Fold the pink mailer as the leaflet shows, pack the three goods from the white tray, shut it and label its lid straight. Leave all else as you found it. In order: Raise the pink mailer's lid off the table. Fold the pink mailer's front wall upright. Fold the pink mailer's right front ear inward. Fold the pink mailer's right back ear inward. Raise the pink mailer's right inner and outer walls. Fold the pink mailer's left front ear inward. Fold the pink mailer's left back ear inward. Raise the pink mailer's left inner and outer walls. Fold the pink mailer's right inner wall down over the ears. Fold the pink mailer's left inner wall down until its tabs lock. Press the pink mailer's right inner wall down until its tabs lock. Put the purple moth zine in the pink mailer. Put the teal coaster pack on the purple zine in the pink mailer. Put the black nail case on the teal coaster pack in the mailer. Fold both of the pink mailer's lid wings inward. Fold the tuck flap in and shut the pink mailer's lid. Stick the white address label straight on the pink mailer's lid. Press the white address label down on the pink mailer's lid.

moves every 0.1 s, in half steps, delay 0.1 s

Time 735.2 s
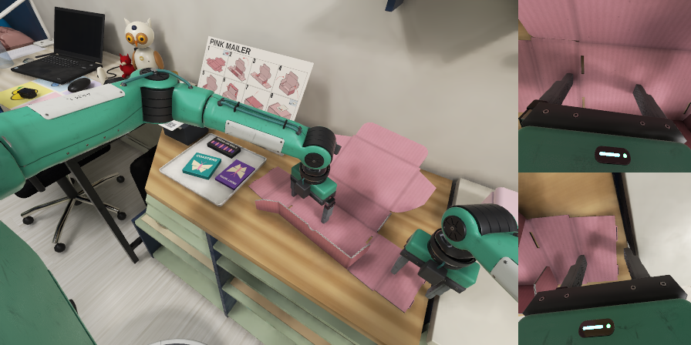C544 R587636310495600505575507434064e594562217 L538639362507600506561500421104e446566380

hold
hold
R492508501
R486504502
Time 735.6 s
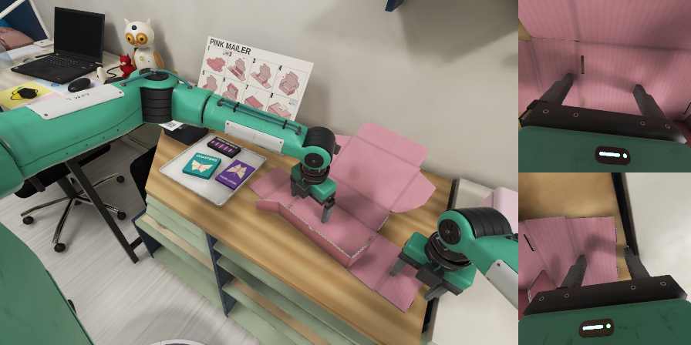C544 R587637310497600504575505434065e594563217 L538639362507600506561500421104e446566380

R478504509
R476504512
R480504513
hold
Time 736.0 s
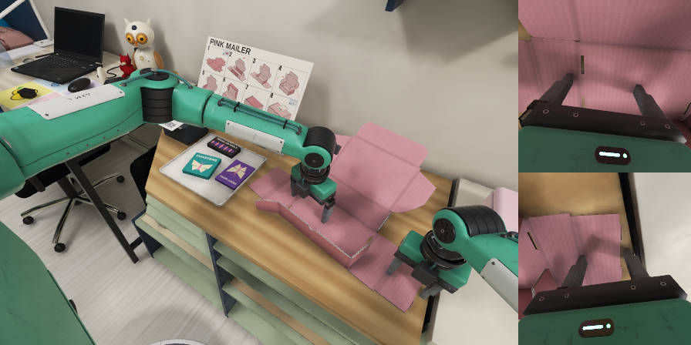C544 R585637311497600504574505433065e594563218 L538639362507600506561500421104e446566380

R493504503
Re500498502
hold
hold
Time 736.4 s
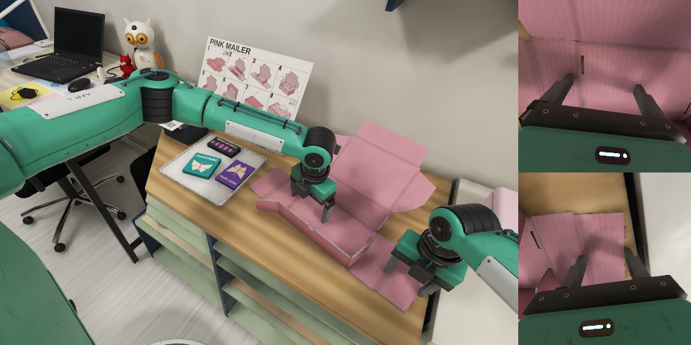C544 R584637312497600504574505433065e594563219 L538639362507600506561500421104e446566380

R493504503507498495500
R493502503514500488500
R493502505516502486500
R495502505516506488500
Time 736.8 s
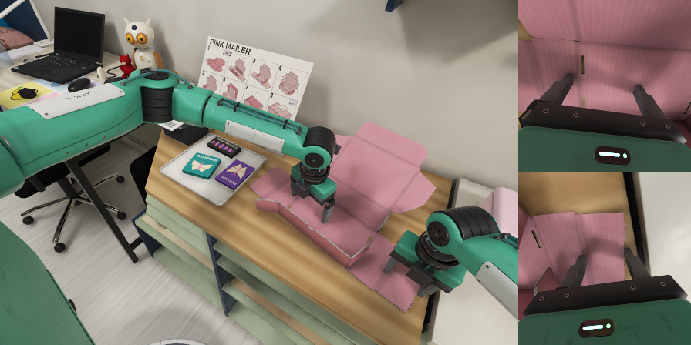C544 R584637312502600509575505434065e594562217 L538639362507600506561500421104e446566380

R499502508511520496500
R502500510506530503497
R500494510505524505500
R497486508507512505500
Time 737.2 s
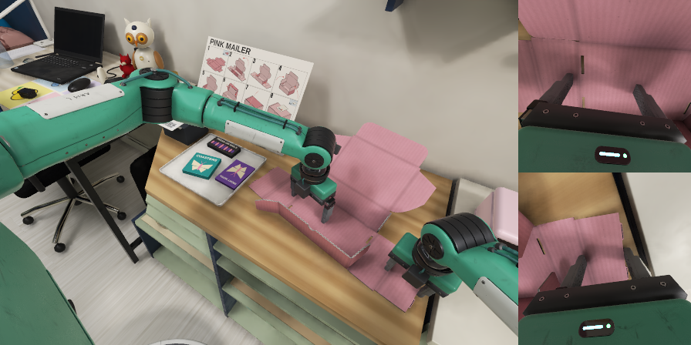C544 R585637312508598516568506427065e594563214 L538639362507600506561500421104e446566380

R495476507507504505500e502490490
R490470511507500505500e503484496
R488468512507500505500e501492496
R485470516505500505500e500498498
